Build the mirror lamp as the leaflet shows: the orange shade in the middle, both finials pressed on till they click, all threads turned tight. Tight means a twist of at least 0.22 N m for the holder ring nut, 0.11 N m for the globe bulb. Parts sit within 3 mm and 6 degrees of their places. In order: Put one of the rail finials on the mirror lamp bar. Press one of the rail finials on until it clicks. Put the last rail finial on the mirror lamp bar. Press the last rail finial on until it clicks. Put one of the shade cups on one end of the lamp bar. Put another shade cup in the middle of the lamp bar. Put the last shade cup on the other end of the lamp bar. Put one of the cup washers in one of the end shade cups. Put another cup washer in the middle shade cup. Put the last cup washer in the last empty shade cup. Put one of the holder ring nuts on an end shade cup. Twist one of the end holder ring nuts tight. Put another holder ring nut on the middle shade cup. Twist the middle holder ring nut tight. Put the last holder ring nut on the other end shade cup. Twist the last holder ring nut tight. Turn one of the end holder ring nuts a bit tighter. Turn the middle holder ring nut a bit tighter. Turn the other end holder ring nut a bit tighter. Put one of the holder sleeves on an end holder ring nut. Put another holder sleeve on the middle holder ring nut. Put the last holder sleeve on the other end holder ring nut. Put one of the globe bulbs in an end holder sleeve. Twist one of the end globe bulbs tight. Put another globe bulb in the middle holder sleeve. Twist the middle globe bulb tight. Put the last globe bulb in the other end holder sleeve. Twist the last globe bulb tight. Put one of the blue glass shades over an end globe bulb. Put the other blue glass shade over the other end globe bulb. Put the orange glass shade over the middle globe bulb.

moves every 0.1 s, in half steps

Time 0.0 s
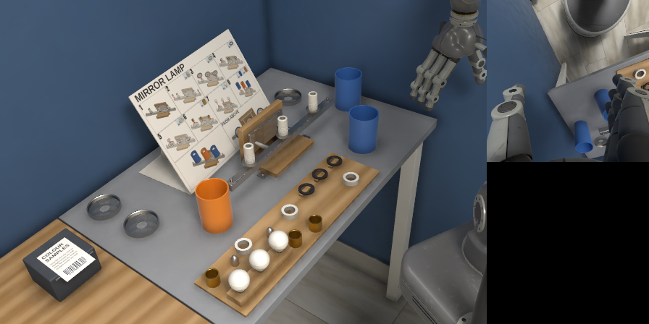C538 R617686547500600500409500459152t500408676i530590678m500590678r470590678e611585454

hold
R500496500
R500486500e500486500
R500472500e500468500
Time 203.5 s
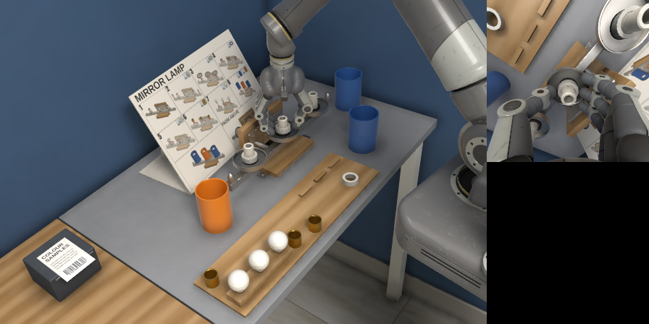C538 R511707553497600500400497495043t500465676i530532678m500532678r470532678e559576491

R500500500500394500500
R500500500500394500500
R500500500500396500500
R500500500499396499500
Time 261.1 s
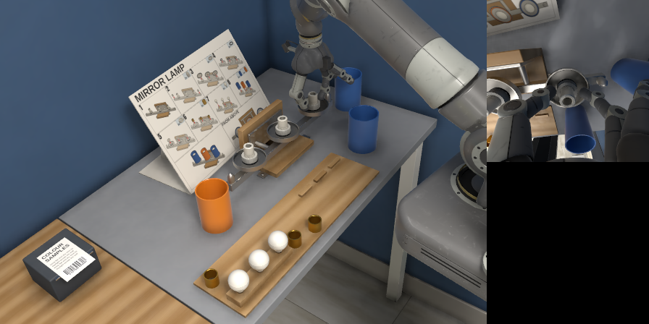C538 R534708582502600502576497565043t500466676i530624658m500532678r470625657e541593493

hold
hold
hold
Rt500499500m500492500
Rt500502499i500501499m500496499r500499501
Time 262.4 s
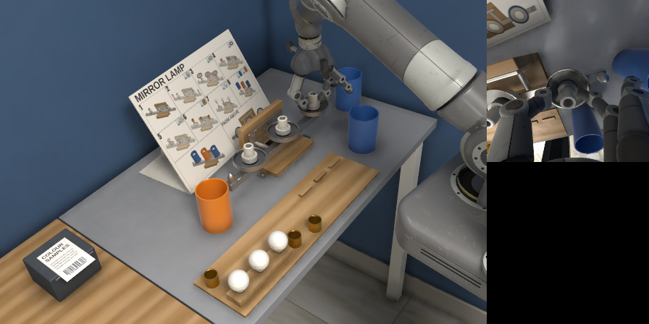C538 R533709581503600501587497550033t500471675i530607671m500527677r470608670e539595493

R501500501500536500500
R501500501500536500500r500493504
R501500501500536500500
R500500500500536500500
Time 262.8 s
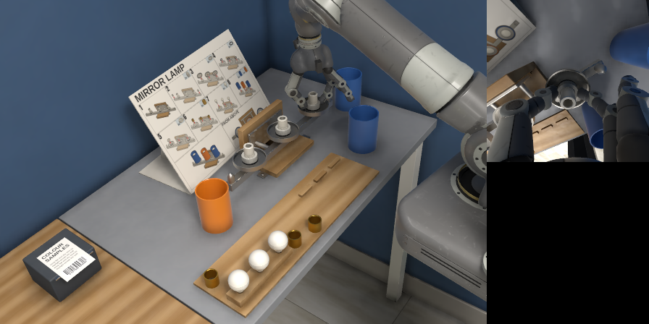C538 R533709582503600500597497525033t500471675i530603673m500526677r470600674e537597492

R500500500500538500500
R500500500500538500500i500505497r500498501
R501500499500528500500
R500500500500514500500
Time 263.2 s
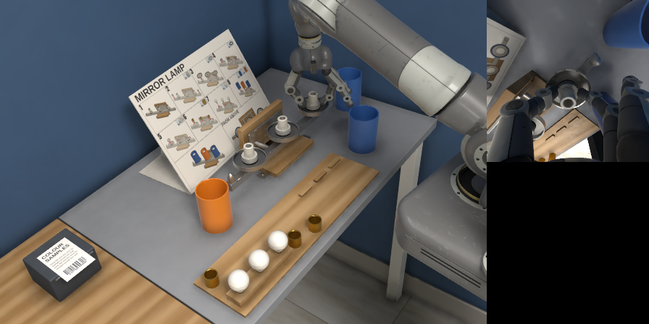C538 R533709581503600500600497502033t500471675i530607671m500527677r470599675e534599491

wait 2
Rt500518494m500473490r500499500
Rt500506499m500491498
Rt500499500m500501500r500501500
Rt500498500m500502500r500501500
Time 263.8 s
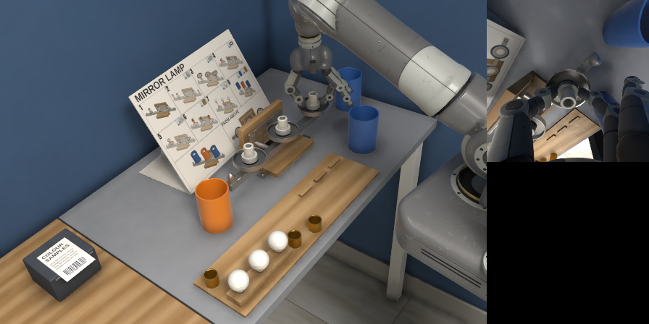C538 R533709581503600500600497502036t500469675i530608670m500529677r470599675e534600491

Rt500498500m500502500
hold
R501500501500500500500
R501500501500490500500t500498500
R500500500500478500500
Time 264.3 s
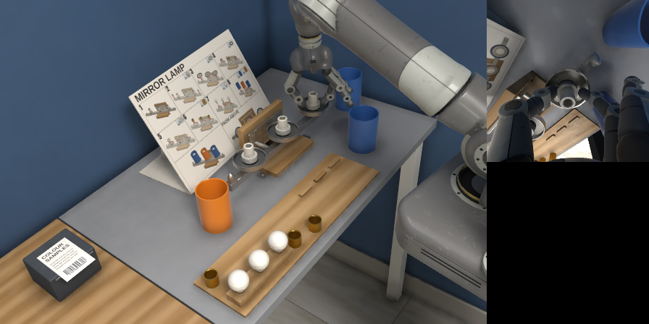C538 R533709582503600500600497503038t500468675i530608670m500530677r470599675e535599492

R500500500500462500500
R500500500500444500500
R501500499500440500500
R500500497500444500500t500499500
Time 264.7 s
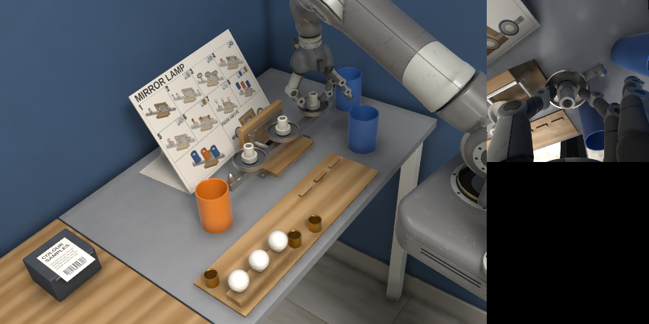C538 R533709582503600501591497541039t500467675i530608670m500530677r470599675e538596493

R501502499500456500500
R500500500500468500500
R500500500500480500500
R501500499500490500500
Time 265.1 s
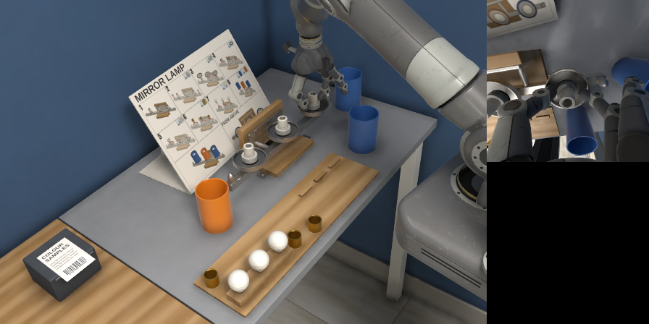C538 R533709582502600502578497563039t500467675i530608670m500530677r470599675e541593494

hold
hold
Rt500498501i500516487m500497501r500526482
Ri500517486
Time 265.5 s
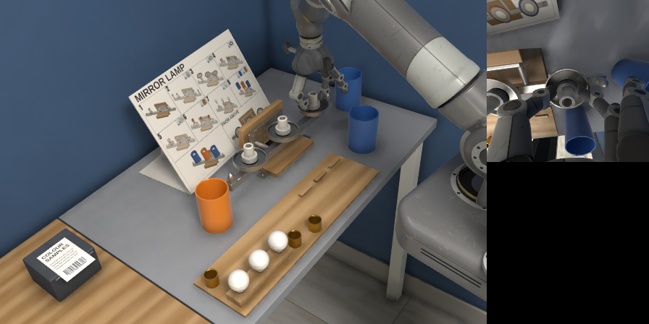C538 R534709581502600502576497565039t500467675i530610669m500529678r470605672e541593494

Rm500496501
Rm500495500
Rt500504500i500506495m500493498
Rt500513496i500502498m500479492r500497502
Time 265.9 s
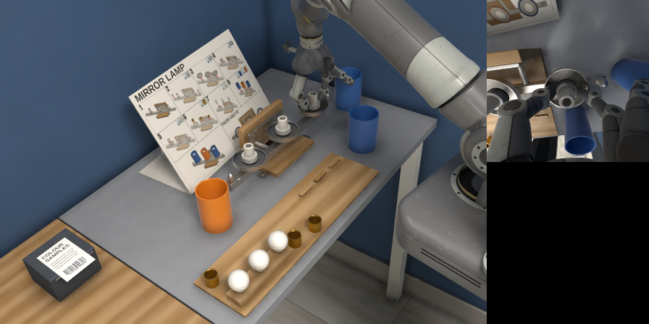C538 R534709582502600502576497565037t500466676i530620661m500527679r470624658e541593494

Rt500522493i500497502m500467485r500493506
Rt500524491i500492506m500464483r500493506
R499500499500502500500t500524492i500492506m500463483r500492506
R499500499501516499500i500492506r500492506
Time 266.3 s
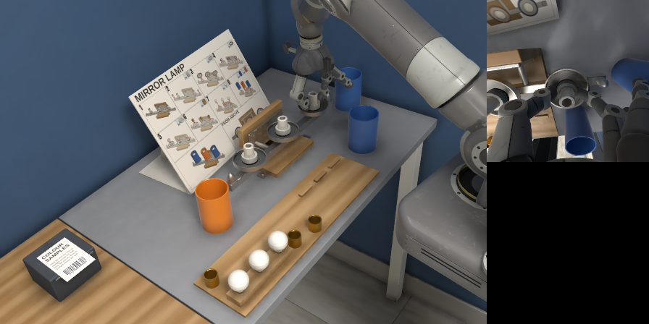C538 R534709581502600502576497564033t500469675i530615665m500525678r470617664e541593494

R499500501500530500500i500492505r500492506
R499500501500534500500i500492505r500492505
R500500500500536500500i500492505
R500500500500536500500i500492505r500497502e482516493
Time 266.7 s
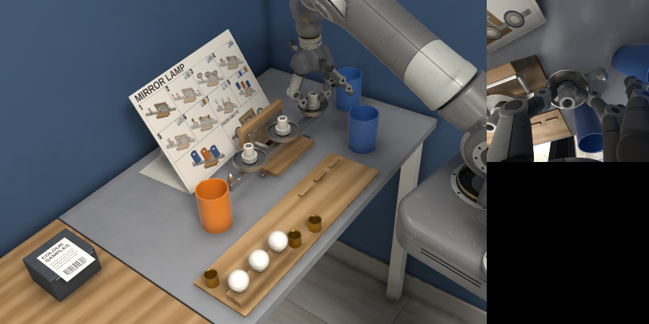C538 R534709582503600501590497544033t500470675i530606671m500525678r470606671e539595493

R500500500500538500500i500492504r500495503
R500500500500538500500
R500500500500538500500i500496502r500498501
R499500501500538500500i500496501r500499501
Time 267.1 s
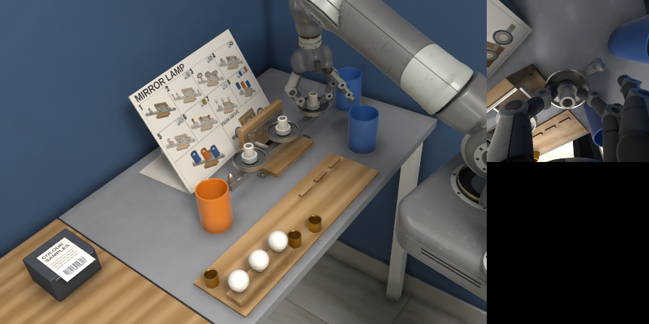C538 R534709582503600501598497518033t500469675i530598675m500526678r470602674e535598491

R500500500500536500500
R500500494500524500500
Rr500503498
hold
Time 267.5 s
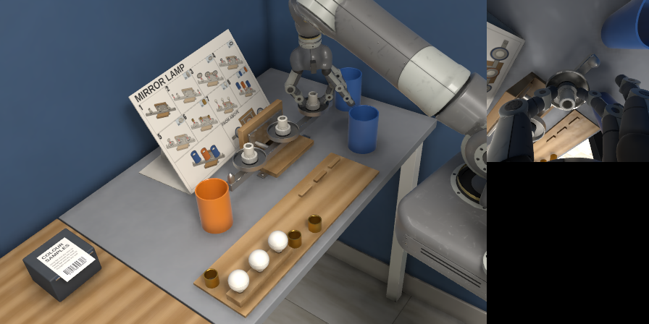C538 R534709582503600501600497501032t500470675i530594676m500525678r470603674e534600491

hold
Rr500500499
hold
Rr500497502
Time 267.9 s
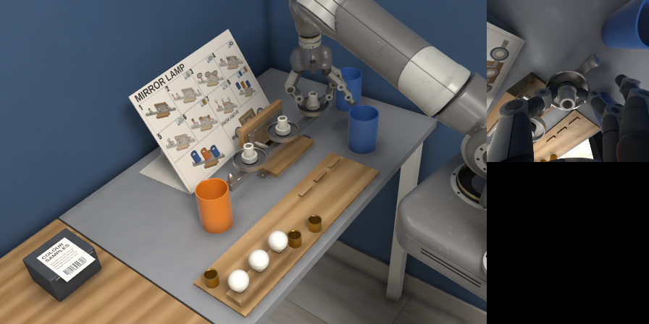C538 R534709582503600501600497501032t500470675i530594676m500525678r470604672e534600491

Rr500494503
hold
R500498500500500500500r500498501
Rr500497501
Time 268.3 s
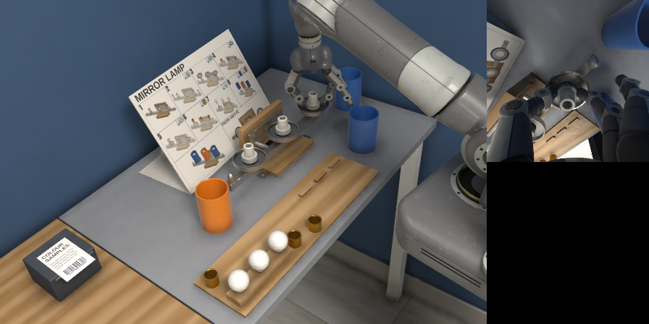C538 R534709582503600501600497502032t500470675i530594676m500525678r470599675e534600491

R500500497
hold
R500500500500500500500r500498501
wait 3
Rt500517495m500472489
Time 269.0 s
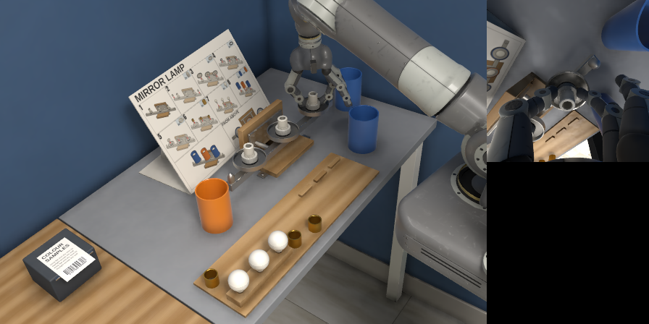C538 R534709583503600501600497503034t500469675i530594676m500526678r470595677e534600491

Rt500506498m500490497
Rt500499500m500501500
Rt500498500m500502500
Rt500497500m500503500
hold
R500500500t500497500i500504498m500503500r500504498
Rm500502500
R500500500500498500500t500497501
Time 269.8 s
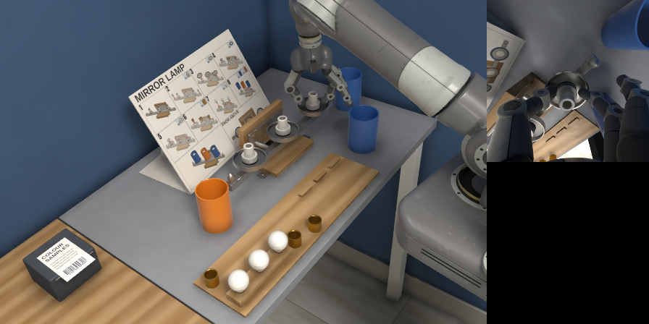C538 R534709582503600501600497502040t500467675i530596675m500530678r470596676e534600491

R499500496499490501500t500497501
R499500493497480500500t500496501
R500500494499472499500
R499502499500468500500
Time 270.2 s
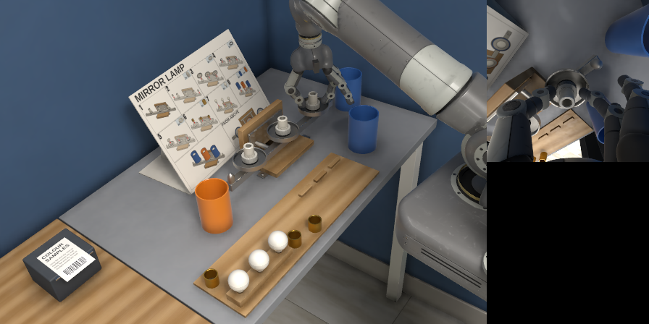C538 R534709582503600500599497516041t500466675i530598674m500531678r470598675e535598492

R499502499500476500500
R500502497500486500500
hold
Rt500496501
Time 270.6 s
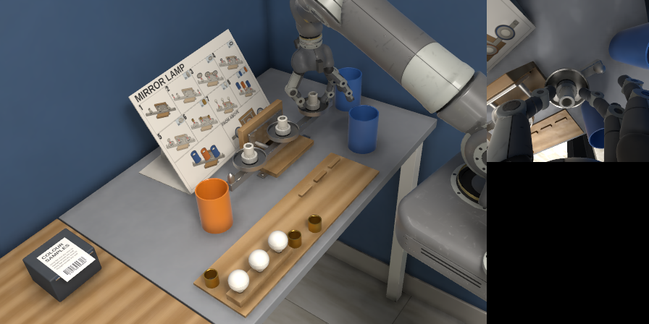C538 R534709581503600501596497528041t500466675i530598674m500531678r470598675e537597492

hold
hold
Rt500497501i500527483m500492500r500526482
Rt500501500m500496499
Rt500508499i500515490m500486496r500516489
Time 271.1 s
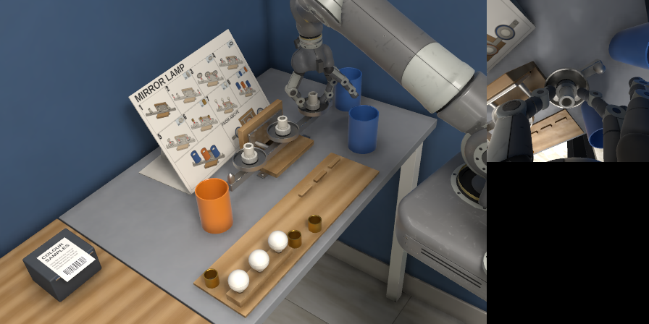C538 R534709581503600501596497528038t500466675i530613666m500527678r470611667e537597492

Rt500517495i500498501m500476490r500497502
Rt500523493i500493506m500466485
Ri500492506r500492506
Rt500523492i500492506m500465484r500492505
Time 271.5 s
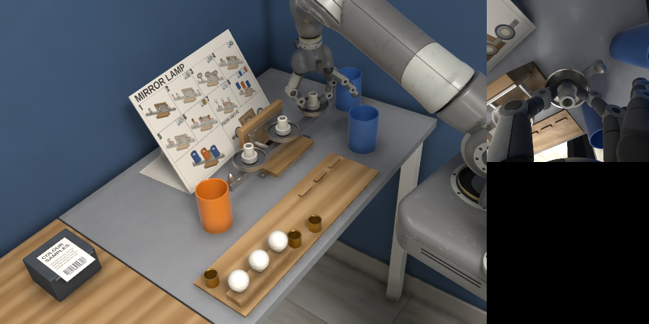C538 R534709581503600501596497528033t500470675i530616664m500526677r470614665e537597492

Rr500492505
R500498500500502500500i500499501r500492505
R500498500500508500500r500493504
R500500500500514500500i500502498r500493504
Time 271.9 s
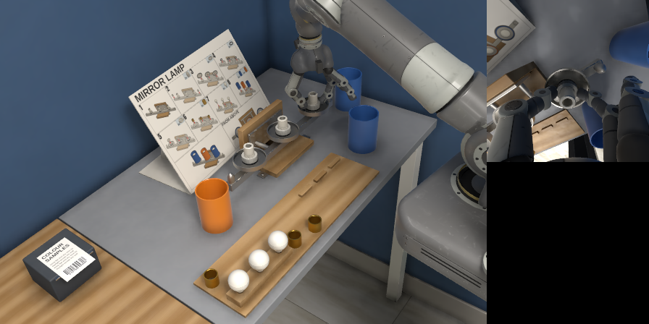C538 R534709581503600501596497526033t500470675i530607671m500526677r470605671e536597492

R500500500500514500500r500493504
R500498500500512500500
R500500500500496500500r500494503
hold
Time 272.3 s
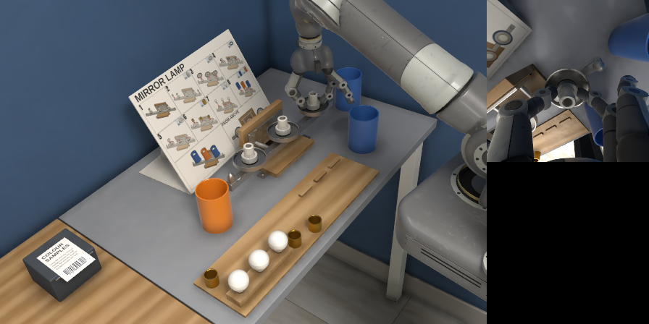C538 R534709581503600501597497523033t500470675i530602674m500526677r470598675e536597492

hold
hold
hold
R500500500500506500500
R500500500500510500500
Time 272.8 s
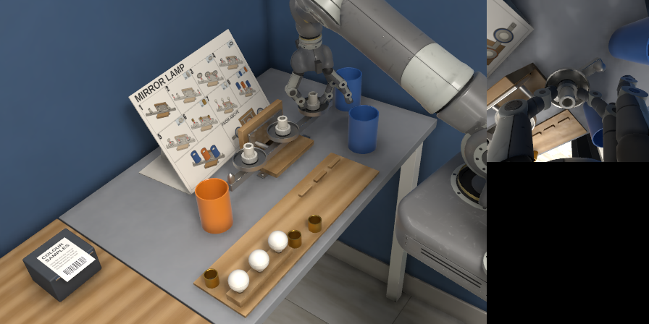C538 R534709581503600501597497523033t500470675i530602674m500526677r470595676e536597492

R500500500500512500500
R500500500500512500500
R500500500500500500500
hold
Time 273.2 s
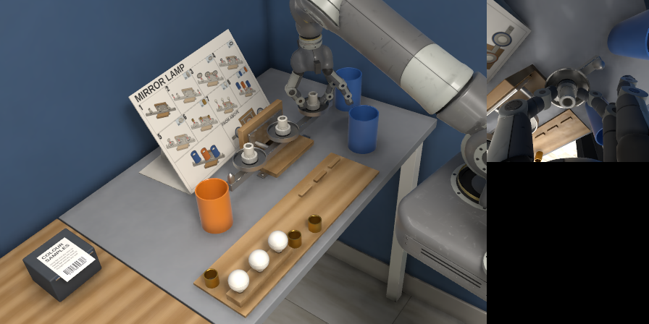C538 R534709581503600500598497519033t500470675i530602674m500526677r470595676e536598492

hold
hold
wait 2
R500500500500506500500
R500500500500510500500
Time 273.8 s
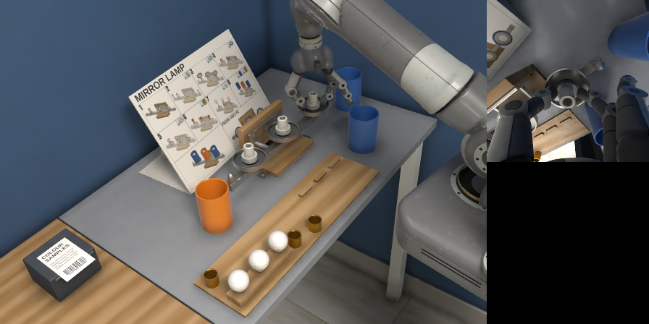C538 R534709581503600500598497520033t500470675i530602674m500526677r470595676e536598492

R500500500500512500500
R499500501500512500500
R500500503500510500500
R500500503500510500500
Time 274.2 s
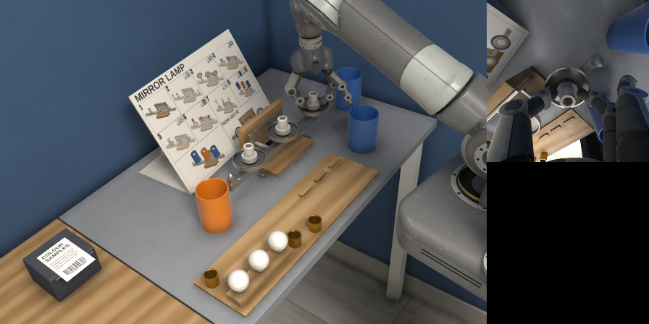C538 R534709581503600500599497512033t500470675i530602674m500526677r470595676e535598491

hold
hold
R500500500500500500500
hold
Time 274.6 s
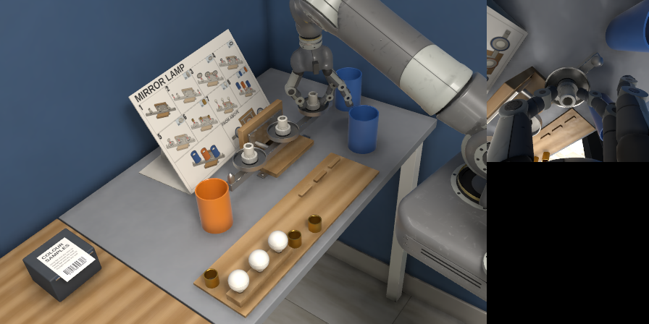C538 R534709581503600500599497511032t500470675i530602674m500526677r470595676e535598491

Rt500523492m500465485
hold
R500500500500500500500
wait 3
Rt500522492i500506497m500467486
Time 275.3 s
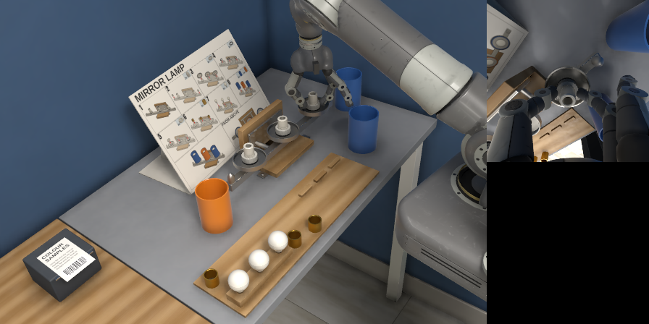C538 R534709580503600500599497512032t500470675i530602674m500526677r470595676e535598491

Rt500511497i500503498m500483495
Rt500499500i500499500m500500501
Rt500498500i500496503m500501500
Rt500498500i500499501m500502500
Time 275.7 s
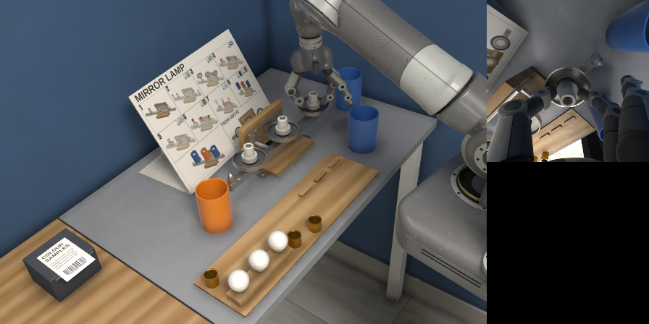C538 R534709580503600500599497511036t500468675i530603673m500527678r470595676e535598491

Rm500501499
Ri500502499m500502500r500504498
Rt500498500i500503498r500505498
Rr500505498
hold
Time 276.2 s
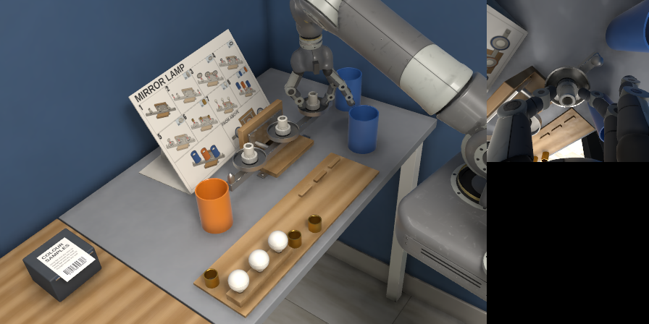C538 R534709580503600500599497511039t500468675i530604673m500530678r470600674e535598491

hold
R500490503500502500500t500498501
R500478506500504500500
R501464504
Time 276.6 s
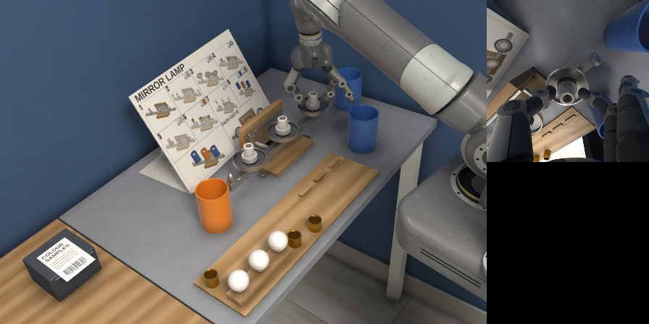C538 R534706581503600500600497509040t500466675i530603673m500530678r470601673e536597491

R499452499t500501500i500512492m500501500r500512493
R490442490t500501500i500511493m500502500r500516490
R481444477i500516488r500516489
R461466454501496499500i500510492r500513490
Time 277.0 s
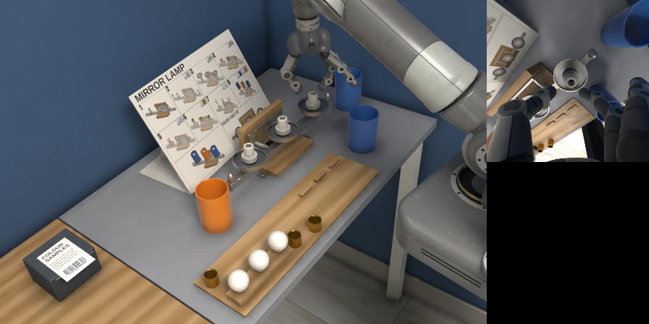C538 R531694578503600501600497510042t500466675i530617664m500531678r470617663e537591486

R442492434500494500500i500508493r500509493
R435504424499494499500t500499500i500506495r500506495
R435506424499494499500
R442506431500494500500
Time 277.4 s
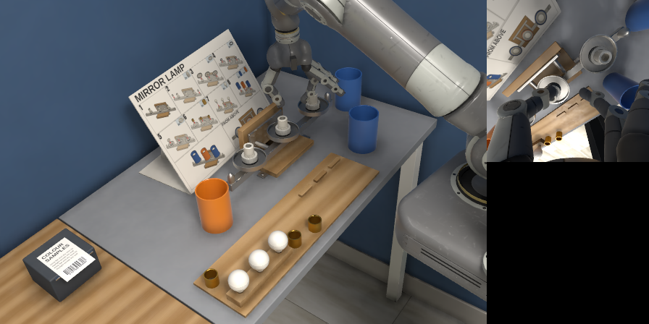C538 R516695561503600501599497515042t500466675i530624657m500531678r470624657e533587473

R452508444500496500500
R470522465
R486538483
R496544496
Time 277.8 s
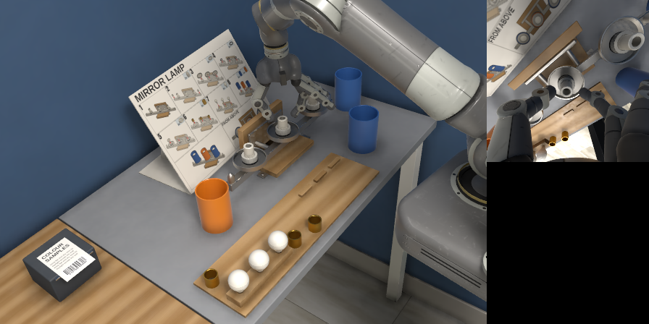C538 R511699554503600501599497516043t500466675i530624657m500531678r470624657e530587467

R499542499
R500534500500498500500
R500524500
R500518500
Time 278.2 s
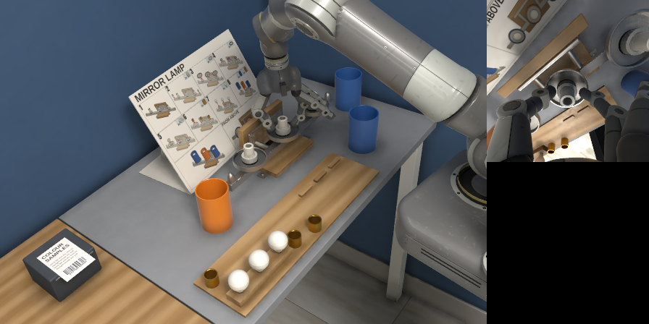C538 R510708554503600501599496516043t500466675i530624657m500531678r470624657e528591469

R500514500
hold
Rt500499501
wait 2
R500502500m500493501
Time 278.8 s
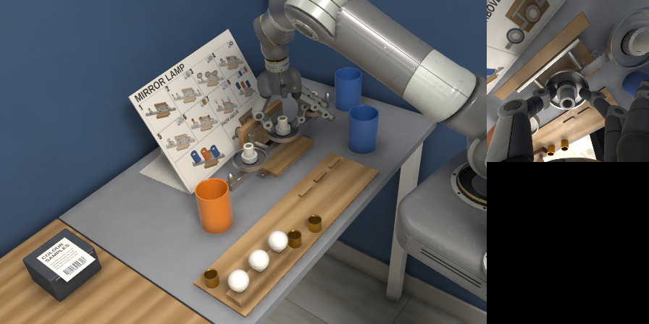C538 R510709554503600501599497516041t500467675i530624657m500531678r470624657e527591469

Rm500489500
Rt500500501m500497500
Rt500507499i500499501m500493497r500498502
Rt500517495i500496504m500480491r500493506
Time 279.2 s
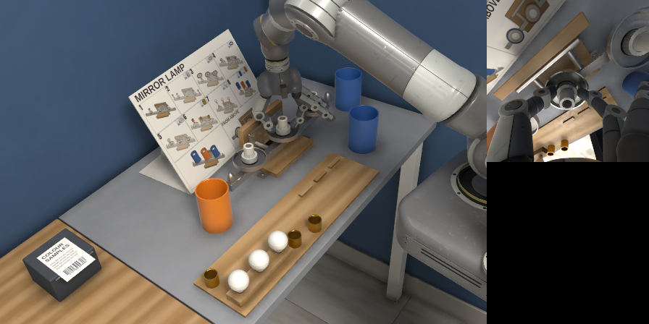C538 R510709554503600501599497516035t500468676i530624658m500527678r470624658e527591469

Rt500525491i500492507m500467485r500493506
R500500500500506500500t500521492i500491507m500470487r500492506e492508494
R500500500500518500500t500517495i500492506m500476491r500492506
R500500500500524500500t500512497i500492506m500482495r500492506
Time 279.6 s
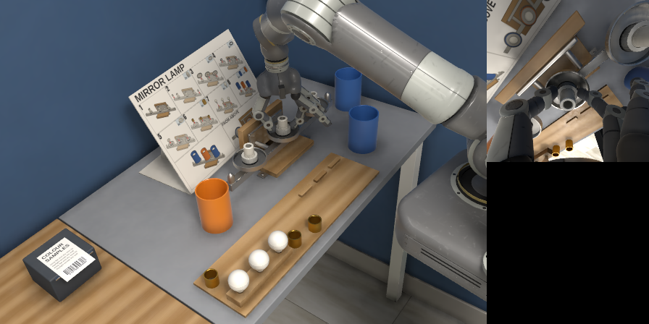C538 R510709554503600501600497508033t500470675i530614666m500526677r470614666e526593469

R500498500500526500500t500511497i500492505m500484495r500492505
R500500500500526500500t500512497i500492505m500482494r500492505
R500500500500526500500t500515496m500478492r500492505
R500500500500526500500t500517495i500494504m500474491r500492505
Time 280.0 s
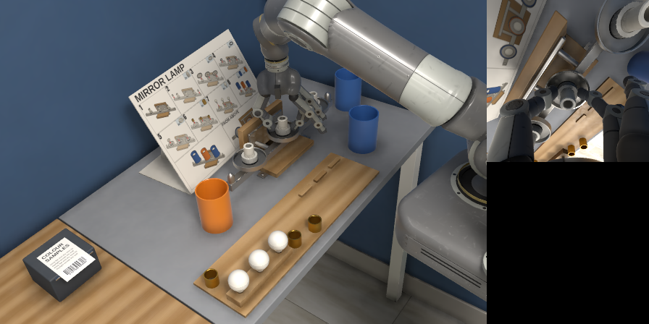C538 R510709554503600500599497488033t500470675i530605671m500527678r470604672e524595468

R500500500500526500500t500520493i500494503m500471488r500493504
R500500500500526500500t500522492i500496502m500467486r500496502
R500500500500526500500t500524491m500464484
R500500500500526500500i500497501r500498500
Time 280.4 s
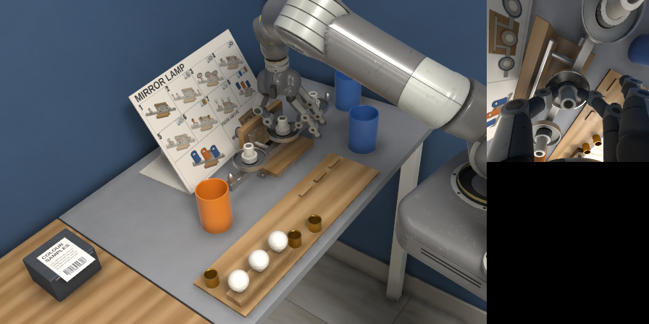C538 R510709554503600499596497471033t500471675i530600674m500527677r470599675e523597467

R500500500500526500500r500498501
R500500500500526500500i500497501r500497501
R500500500500528500500i500497501r500497501
R500500500500522500500
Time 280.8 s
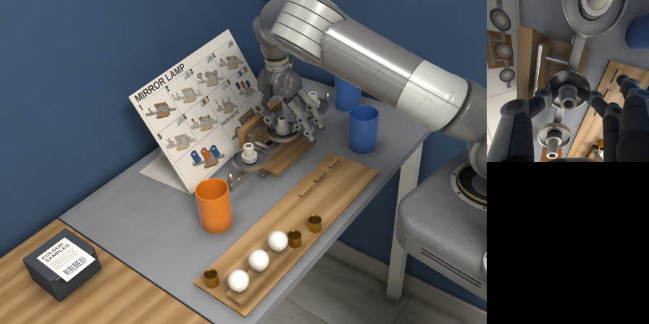C538 R511709554503600498587496451033t500471675i530596676m500527677r470595676e521599466

hold
R499500501500504500500
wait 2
Rt500512497m500481494
Rt500499500m500499500
Rt500498500m500501500
R500500500t500497500m500502500
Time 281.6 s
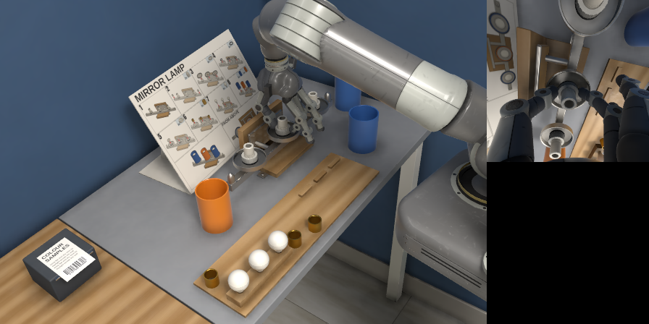C538 R510709554503600498586496450035t500470675i530595676m500529678r470594676e521600466

Rt500497500m500502500
hold
Rt500497500
Rt500496500
R501494501
R501484501t500496501
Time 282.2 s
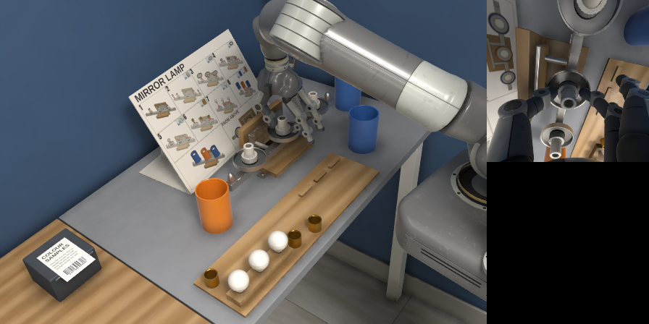C538 R510708554503600498586496449040t500468675i530595676m500531678r470594676e521599466

R500472500
R500458500t500499501i500514493r500514493
R496446496i500520489m500501500r500517491
R488442484i500520488r500517490
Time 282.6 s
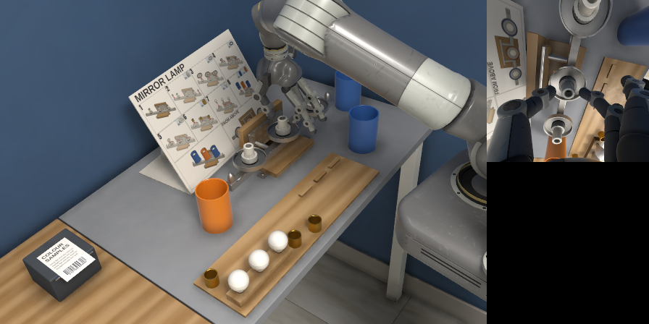C538 R510700554503600499586497449042t500466676i530607670m500531678r470605671e523595464

R471454464i500515489r500516489
R452480441i500510492r500513490
R438500427i500507494r500510492
R435508421
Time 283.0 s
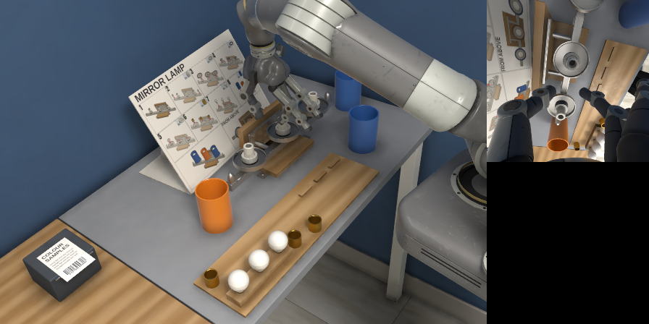C538 R502694544503600499586497449043t500466676i530621660m500532678r470620661e523591453

R439506425
R446506435r500502499
R460514452i500501499
R477530473
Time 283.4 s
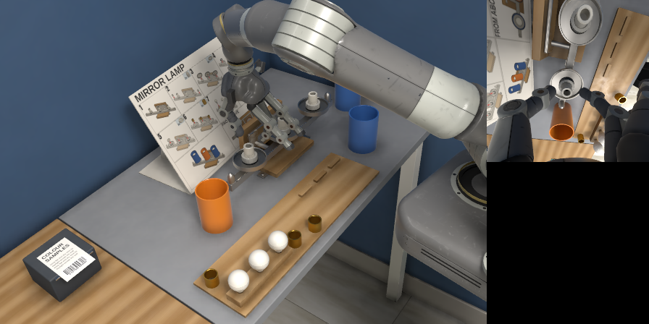C538 R489696527503600499586496449043t500466676i530624658m500532678r470625657e521593442

R492542489
R499546499
R500538500e486524503
R500528500
